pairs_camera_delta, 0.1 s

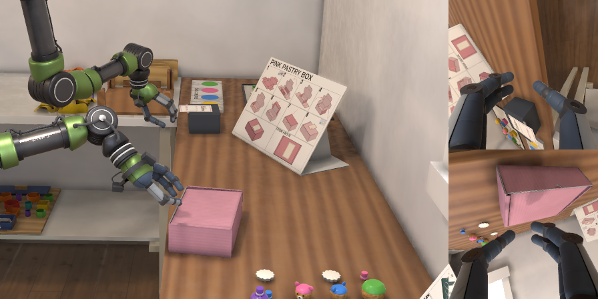R -114 105 1627, 69 52 50, -14 -59 80, 24, tips 0 -21 145, 12 20 147, -12 20 147. L -188 -96 2287, 61 74 29, -75 44 49, 30, tips 0 24 146, 12 -23 147, -12 -23 147. Base. Camera 1690, 3 -93 -36

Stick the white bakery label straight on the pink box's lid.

R: position x=+0 y=+0 z=+0 grip=+1 thumb thumb_x=+0 thumb_y=+0 thumb_z=+0 index index_x=+0 index_y=+0 index_z=+0 middle middle_x=+0 middle_y=+0 middle_z=+0 | L: position x=-3 y=-27 z=+80 rotation rx=-6.5 ry=-6.6 rz=-8.6 grip=+1 thumb thumb_x=+0 thumb_y=+0 thumb_z=+0 index index_x=+0 index_y=+0 index_z=+0 middle middle_x=+0 middle_y=+0 middle_z=+0 | base forward=+0 left=+0 turn_left=+0.0
